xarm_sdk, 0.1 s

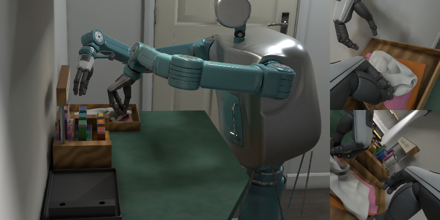R 666 -183 897, 21 20 -96, 34 90 26, 62, tips 15 8 125, 21 85 125, 4 85 125. L 539 -77 855, -13 7 -99, -85 50 15, 0, tips 12 -40 125, 21 -47 124, 5 -49 126. Base. Camera 883 1522 1416, -28 -90 -32, -96 29 4
right.set_servo_cartesian([666.4, -183.1, 897.5, 164.6, 7.1, 157.4])
right.set_gripper_position(549)
right.move_thumb(15.0, 8.2, 124.8)
right.move_index(21.5, 85.2, 125.5)
right.move_middle(4.1, 85.3, 125.1)
left.set_servo_cartesian([538.8, -76.7, 855.4, 171.4, -0.3, -120.4])
left.set_gripper_position(0)
left.move_thumb(12.2, -40.1, 124.7)
left.move_index(20.9, -46.7, 124.4)
left.move_middle(5.3, -49.3, 126.5)
base.move(0.0, 0.0, 0.0)

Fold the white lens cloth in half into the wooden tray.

right.set_servo_cartesian([672.4, -167.2, 886.1, 162.7, 9.5, 158.6])
right.set_gripper_position(551)
right.move_index(21.5, 85.4, 125.5)
right.move_middle(4.2, 85.5, 125.1)
left.set_servo_cartesian([538.9, -76.8, 855.3, 171.4, -0.3, -120.4])
left.set_gripper_position(1)
left.move_thumb(18.5, -68.9, 111.7)
left.move_index(18.7, -31.1, 116.9)
left.move_middle(5.0, -37.5, 119.9)
